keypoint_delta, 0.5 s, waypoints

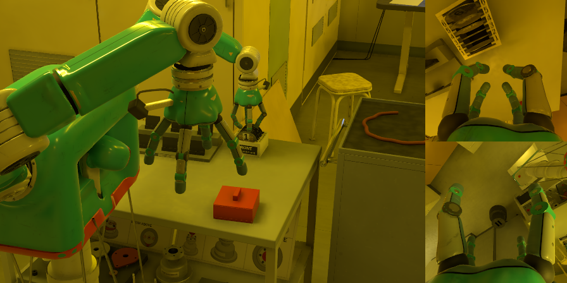R -32 422 830, 0 100 0, 25 0 97, 126, tips 0 -73 123, 72 0 123, 0 72 123, -72 0 123. L 103 769 1772, 2 100 2, 100 -2 4, 36, tips 0 25 123, 24 0 123, 0 -24 123, -25 0 123. Base. Camera 1777, 0 42 91, 100 1 0

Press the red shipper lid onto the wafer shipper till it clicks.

R500500500t500500500i500500500m500500500r500500500 L478502364496501466502500529t500500500i500500500m500499500r500500500 B500500500
